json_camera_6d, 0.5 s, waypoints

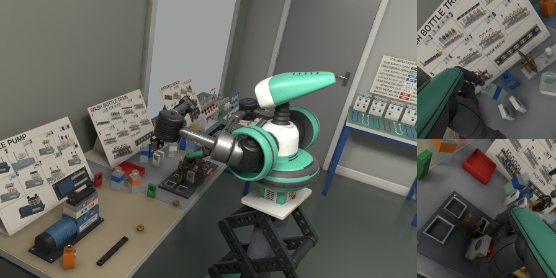R -80 154 1583, -15 89 42, -91 -29 30, 25, tips 15 19 124, 15 74 125, 6 44 71, -10 40 62, -22 40 56. L -211 -18 1665, -17 90 41, 88 32 -35, 63, tips 15 5 124, 15 -102 124, 6 -44 74, -10 -40 66, -21 -39 59. Base. Camera 882, 17 -89 -42
{"right": {"position": [-0.080, 0.154, 1.583], "rotation": [-0.387, 0.340, -0.857, -0.910, -0.289, 0.296], "gripper": 0.025, "thumb": [0.015, 0.019, 0.124], "index": [0.015, 0.074, 0.125], "middle": [0.006, 0.044, 0.071], "ring": [-0.010, 0.040, 0.062], "little": [-0.022, 0.040, 0.056]}, "left": {"position": [-0.211, -0.018, 1.665], "rotation": [0.444, -0.300, 0.844, 0.880, 0.323, -0.348], "gripper": 0.063, "thumb": [0.015, 0.005, 0.124], "index": [0.015, -0.102, 0.124], "middle": [0.006, -0.044, 0.074], "ring": [-0.010, -0.040, 0.066], "little": [-0.021, -0.039, 0.059]}, "base": [0.000, 0.000, 0.000]}

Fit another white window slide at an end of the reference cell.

{"right": {"position": [-0.069, 0.105, 1.585], "rotation": [-0.387, 0.340, -0.857, -0.910, -0.290, 0.296], "gripper": 0.026, "thumb": [0.015, 0.019, 0.124], "index": [0.015, 0.074, 0.125], "middle": [0.006, 0.043, 0.074], "ring": [-0.010, 0.040, 0.066], "little": [-0.022, 0.040, 0.059]}, "left": {"position": [-0.218, -0.018, 1.661], "rotation": [0.424, -0.206, 0.882, 0.881, 0.322, -0.348], "gripper": 0.031, "thumb": [0.015, -0.014, 0.124], "index": [0.015, -0.076, 0.125], "middle": [0.006, -0.044, 0.075], "ring": [-0.010, -0.041, 0.065], "little": [-0.021, -0.040, 0.059]}, "base": [0.000, 0.000, 0.000]}
